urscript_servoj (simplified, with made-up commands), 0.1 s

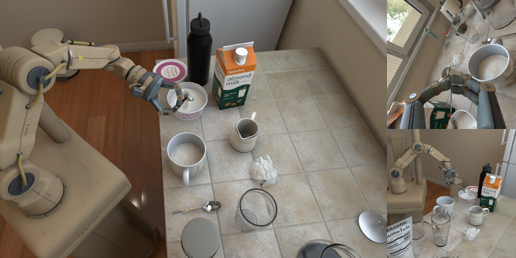R joints -97 37 90 -102 92 -121, 224 380 182, 93 15 -34, -16 -66 -73, 0, tips 0 -7 108, 10 4 109, -10 4 109. Torso joints 458. Camera 488 89 680, -33 44 -84, 79 61 1
servoj([-1.7012, 0.6408, 1.5756, -1.7820, 1.6052, -2.1140])
rq_move(255)
set_thumb([0.000, -0.007, 0.108])
set_index([0.010, 0.004, 0.109])
set_middle([-0.010, 0.004, 0.109])
set_torso([0.458])

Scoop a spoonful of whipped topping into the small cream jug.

servoj([-1.7009, 0.6472, 1.5805, -1.7888, 1.5990, -2.1104])
set_thumb([0.000, 0.009, 0.092])
set_index([0.010, -0.007, 0.103])
set_middle([-0.010, -0.010, 0.098])
